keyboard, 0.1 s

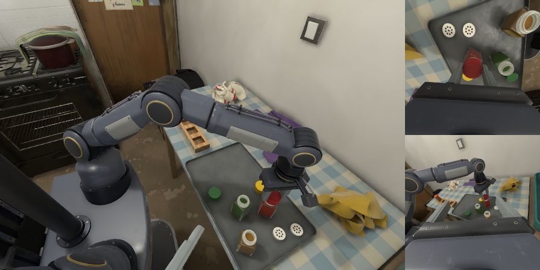R 42 287 49, 47 28 84, 81 24 -53, 110. L 221 523 271, 0 100 0, -100 0 -10, 43. Base. Camera 1453, 1 70 71, 100 -1 0

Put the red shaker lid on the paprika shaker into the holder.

L> f3 x10
